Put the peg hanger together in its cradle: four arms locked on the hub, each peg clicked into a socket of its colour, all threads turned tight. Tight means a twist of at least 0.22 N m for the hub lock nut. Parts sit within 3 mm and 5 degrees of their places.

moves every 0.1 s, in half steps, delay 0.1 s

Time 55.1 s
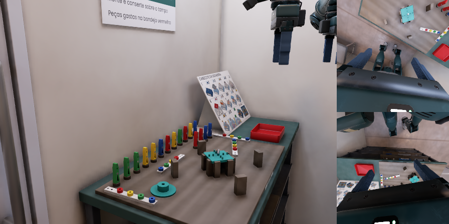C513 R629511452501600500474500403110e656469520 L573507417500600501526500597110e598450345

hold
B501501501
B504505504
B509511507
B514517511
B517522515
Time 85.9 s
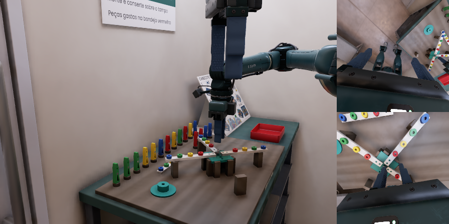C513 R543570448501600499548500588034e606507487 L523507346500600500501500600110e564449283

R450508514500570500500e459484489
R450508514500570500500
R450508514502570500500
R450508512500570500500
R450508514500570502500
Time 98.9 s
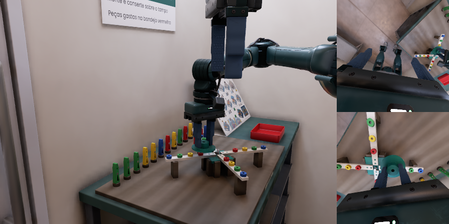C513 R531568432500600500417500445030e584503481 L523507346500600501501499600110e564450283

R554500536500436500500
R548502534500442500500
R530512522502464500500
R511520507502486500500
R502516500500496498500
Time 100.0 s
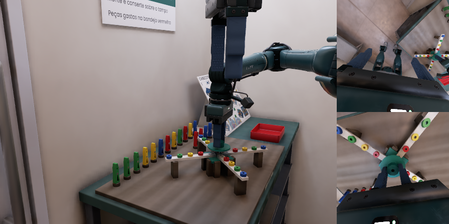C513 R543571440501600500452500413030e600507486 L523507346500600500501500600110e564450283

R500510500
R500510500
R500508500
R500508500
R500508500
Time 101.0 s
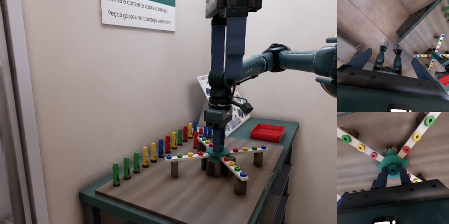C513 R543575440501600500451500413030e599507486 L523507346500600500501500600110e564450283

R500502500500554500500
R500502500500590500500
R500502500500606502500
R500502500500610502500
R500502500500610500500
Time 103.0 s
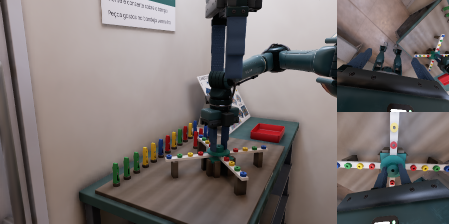C513 R543575440501600501592499538030e599508486 L523507346500600500501500600110e564450283

R500502500500610502500
R500502500500602502500
R500502500500562500500
R500502500500522500500
hold
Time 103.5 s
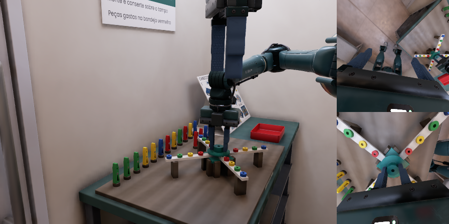C513 R543575440501600500592499461030e599507486 L523507346500600500501500600110e564450283

hold
R500502500500500502510
R500502500500500502508
hold
hold
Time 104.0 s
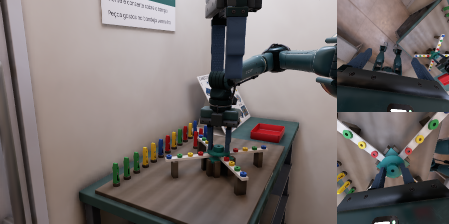C513 R543575440500600500592500460040e599508486 L523507346500600500501500600110e564450283

hold
R500496500
R500494500500492500500
R500496500500452500500
R500500500500412500500
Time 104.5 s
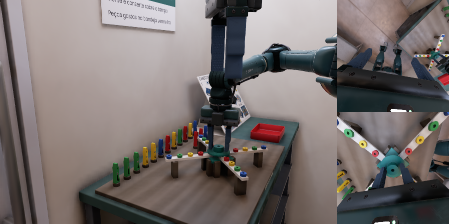C513 R543575440500600500594500467038e600507486 L523507346500600500501500600110e564450283

R500500500502394498500e498494498
R498500500502390500500
R498500500500390500500
R500502500500390498500
R500500500500390498500
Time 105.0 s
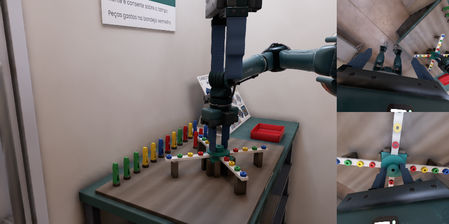C513 R543575440500600500579500562038e599507486 L523507346500600500501500600110e564449283

R500500500500390500500
R500500500500388500500
R500500500502388500500e500494500 Le500502500
R500500500502390500500
R500498500500390500500
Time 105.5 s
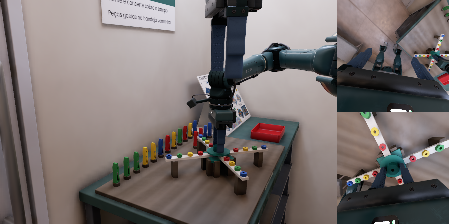C513 R543575440500600501486499599038e599507486 L523507346500600500501500600110e564450283

R502500500500390498500
R500500502500390500500
R500500500500390500500
R500500500500390500500e498494500 Le500502500
R500500500500388498500
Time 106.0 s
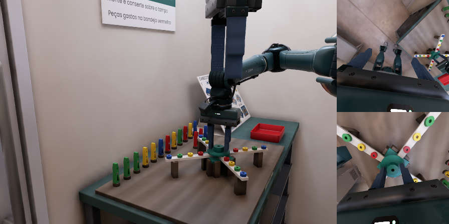C513 R543575440500600500407500538038e600507486 L523507346500600500501500600110e564450283

R500500500502390500500
R500502500502390500500
R500500500500388498500
R500500500500388498500
R500500500500390500500
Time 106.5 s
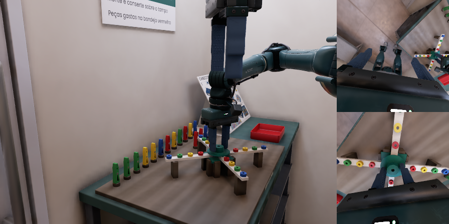C513 R543575440501600500422501438038e599507486 L523507346500600500501500600110e564450283

R500500500500390500500
R500500500502398500500e498494500 Le502500500
R500500500502436500500
hold
hold
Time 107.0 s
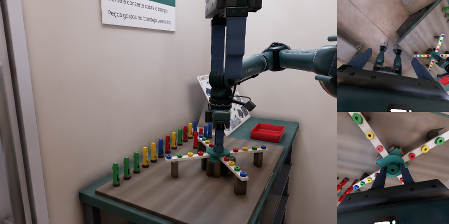C513 R543575440500600500490500400038e599506486 L523507346500600500501500600110e564450283

hold
R500500500500506500487
R500500500500520500500
R500500500498556500500
R500500500498590500500
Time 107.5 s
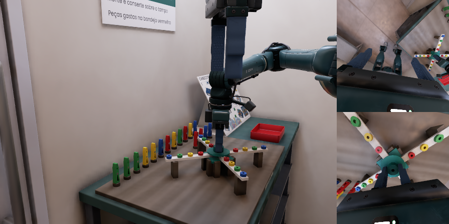C513 R543575440500600500478500402029e599507486 L523507346500600500501500600110e564450283

R500500500500604500500
R500500500500608500495
R500500500500610502500
R500500500498610502500e502498498
R500500500498610502500
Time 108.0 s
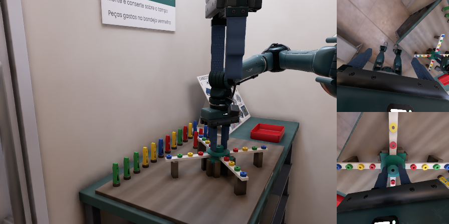C513 R543575440500600501406501465029e599507486 L523507346500600500501500600110e564450283

R500500500500610500500
R500500500500608500500
R500500500500608502500
R500500500500610502500e502496500 Le500502500
R500502500500610502500
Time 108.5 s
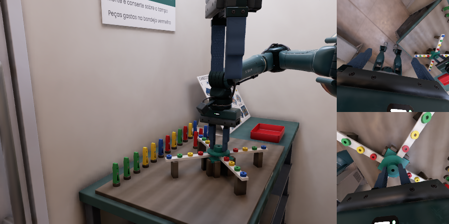C513 R543575440500600500422500563029e599507486 L523507346500600500501500600110e564450283

R500502500500608500500
R500502500500608500500
R500502500500610502500
R500502500500610502500
R500502500500608502500e502496498
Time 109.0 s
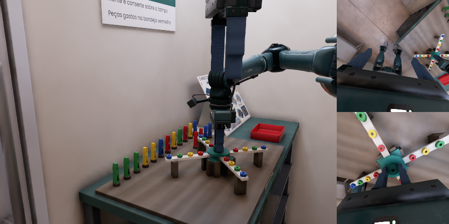C513 R543575440501600500514500599029e599507486 L523507346500600500501500600110e564450283

R500502500500608500500
R500500500500610500500
R500500500500610500500
R500500500500608500500
R500500500500608500500
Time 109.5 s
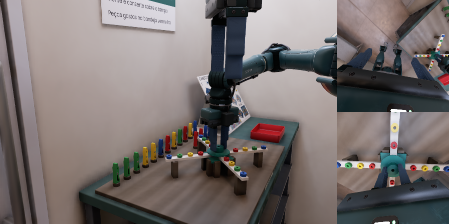C513 R543575440501600500592499539029e599507486 L523507346500600500501500600110e564449283

R500500500500610500500e500496500 Le500502500
R500500500500602500500
R500500500500564500500
hold
hold
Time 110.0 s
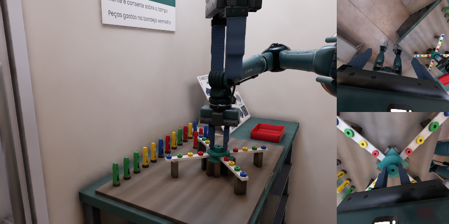C513 R543575440501600500592499461029e599507486 L523507346500600500501500600110e564450283

hold
R500500500500500500510
hold
hold
hold
R500500500500476500500
